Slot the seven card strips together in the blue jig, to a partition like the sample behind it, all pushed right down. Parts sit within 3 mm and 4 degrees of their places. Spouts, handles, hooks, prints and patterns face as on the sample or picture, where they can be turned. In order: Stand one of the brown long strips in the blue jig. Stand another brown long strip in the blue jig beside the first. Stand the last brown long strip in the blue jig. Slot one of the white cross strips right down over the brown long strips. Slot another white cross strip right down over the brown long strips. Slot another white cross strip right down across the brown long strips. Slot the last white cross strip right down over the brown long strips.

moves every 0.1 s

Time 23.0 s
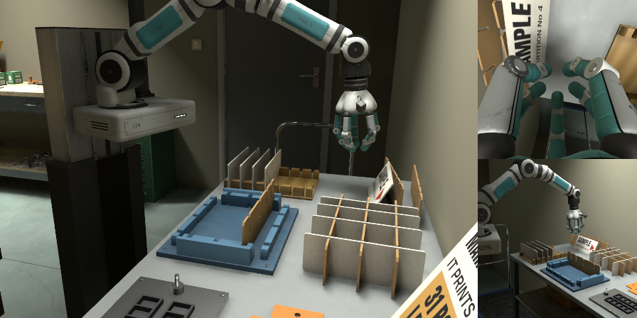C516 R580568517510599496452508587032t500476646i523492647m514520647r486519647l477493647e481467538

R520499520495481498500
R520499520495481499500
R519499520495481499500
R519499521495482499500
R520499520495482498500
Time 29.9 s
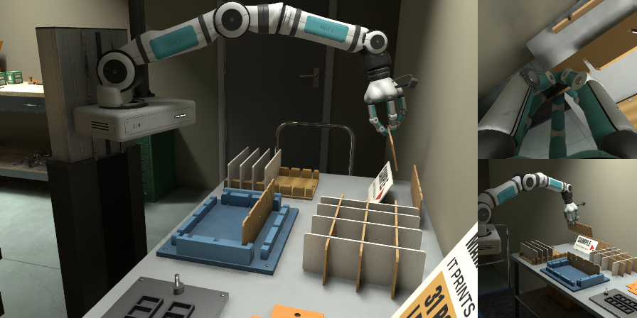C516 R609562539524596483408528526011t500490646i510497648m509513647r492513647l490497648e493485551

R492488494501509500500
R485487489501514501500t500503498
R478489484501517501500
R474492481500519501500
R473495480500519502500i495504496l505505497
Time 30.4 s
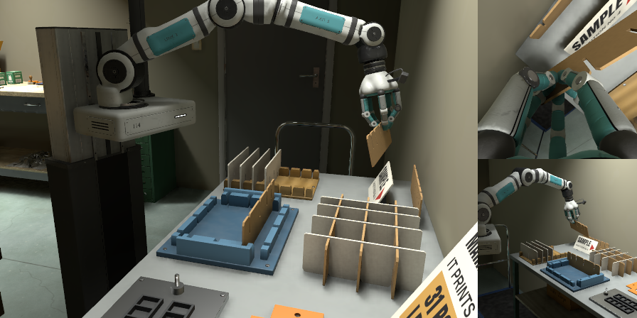C516 R601557532518596479417527549011t500490646i510497648m509513647r492513646l490497648e489477549

R473498481501519502500
R474498480501519501500
R474498480501519501500
R473498480501519501500
R473499480501519501500l504505497
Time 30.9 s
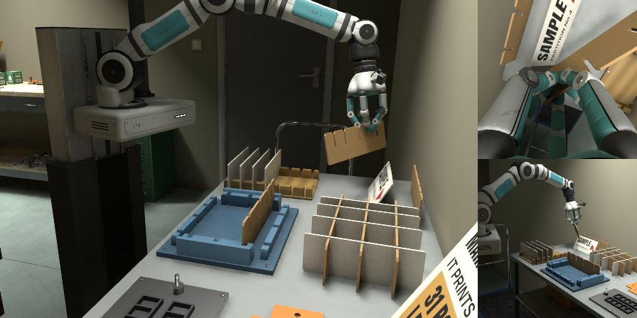C516 R587557522508597476439524575011t500490646i510497648m509513647r492513646l490497648e483469546

R474499480502519501500
R474498480502519501500t500502499
R473498480501519501500t500502499i495505497
R473498480501519501500t500502499
R474498479502519501500t500502498
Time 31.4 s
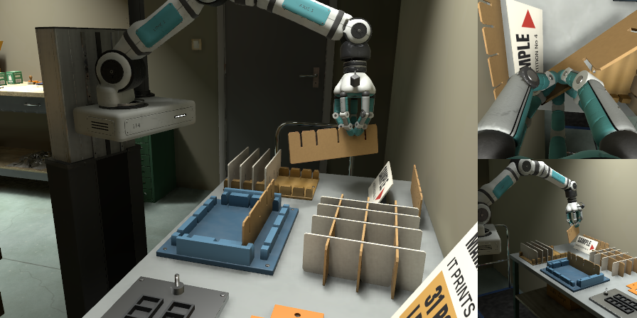C516 R573556511499597478468521593011t500490646i510497648m509513647r492513647l490497648e478463541

R474499480502519501500
R474499480501519501500
R473499480501518501500
R473498479502518500500
R474498479502519500500
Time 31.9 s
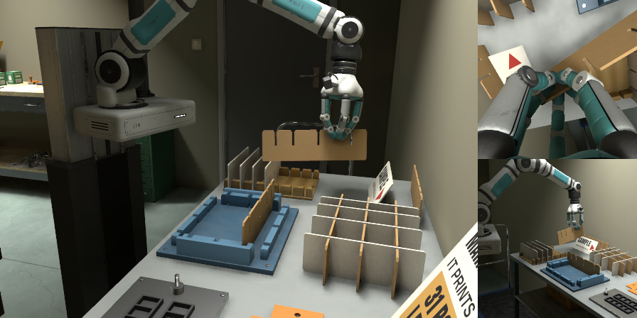C516 R560556501491598483502517598012t500489645i510497648m509513647r492513647l490497648e473458536

R474498480501519500500
R474499480501519500500
R473499480502519500500
R473499480502519500500
R474499480501518499500
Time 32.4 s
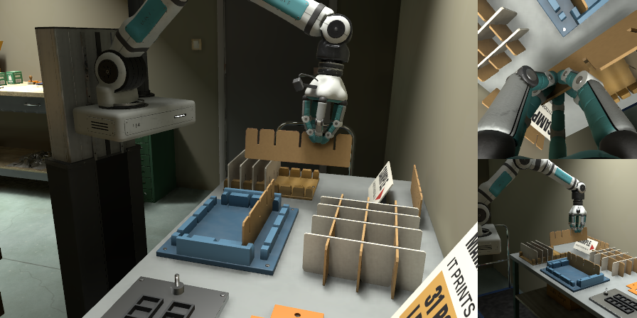C516 R546556491487599490536514592012t500489645i510497648m509513647r492513647l490497648e467455531

R483498487501512499500l503505497
hold
hold
hold
R488499491500508500500i496505496
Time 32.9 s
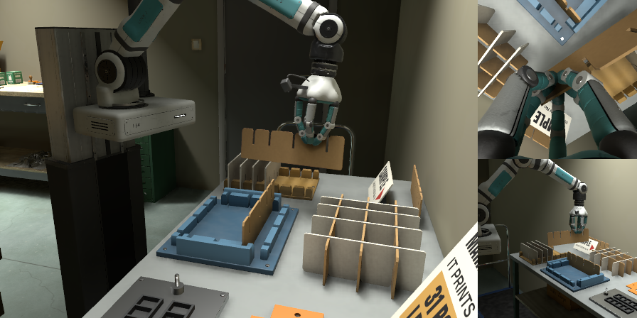C516 R542556487486599492546513588012t500489645i510497648m509513647r492513647l490497648e465453529

R477499482501515500500
R472498478501519499500
R473498480501519499500i496505497l503506497
R473499480501519499500
R474499479501519499500
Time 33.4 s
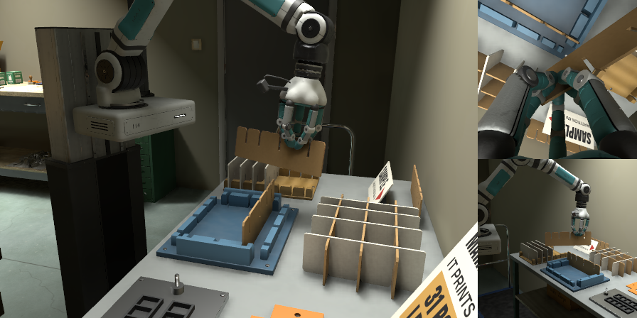C516 R530556478486599498571511569012t500490645i510497647m509513647r492513647l490497647e458450525

R473499479501519499500
R473499480501519499500
R473499480501519499500
R473498480501519498500
R473499480500519498500
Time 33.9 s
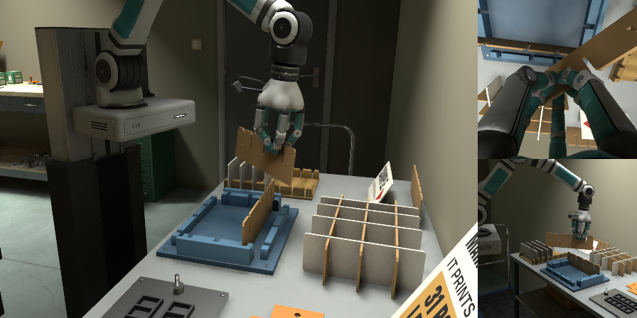C516 R516556467489599505591508540012t500490645i510497647m509513647r492513647l490497647e451448521

R473499480500519499500
R473499480500518499500t500502499
R473499480500518499500
R473499480500519499500
R473500480500519498500
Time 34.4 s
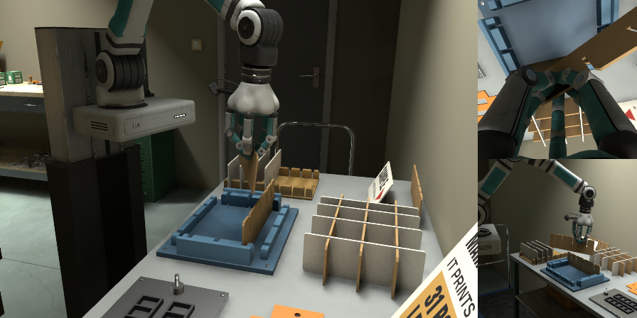C516 R502556457494599508600506507012t500489645i510497647m509513647r492513647l490497647e444446517

R474501480500519498500
R474504481500519499500
R478512485500518499500
R483520488500515499500
R491527493499509499500
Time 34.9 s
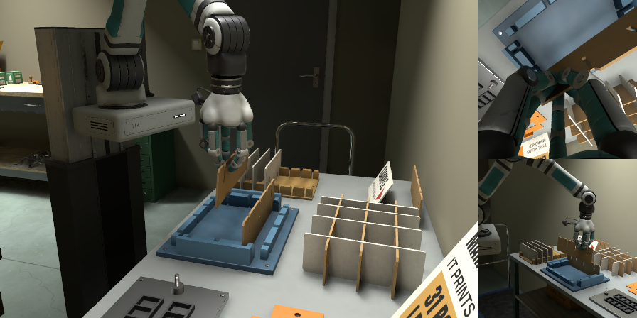C516 R491561448499600509596503474012t500490645i510497647m509513647r492513647l490497647e440446513

R497531498
R499527501
R499517501500500500500
R499507501
hold
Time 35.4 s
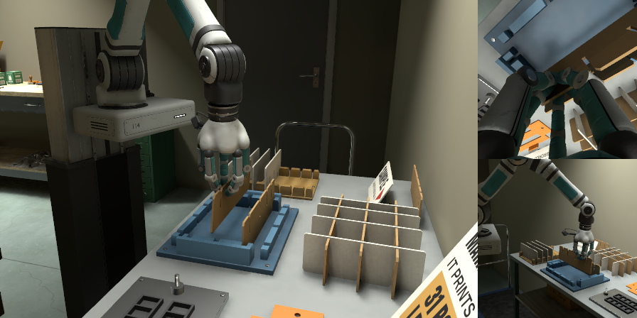C516 R490573447500600509596503471012t500489645i510497647m509513647r492513647l490497647e442450508

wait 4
R500499501t500501499
hold
hold
hold
R499501500500500498500t500502499
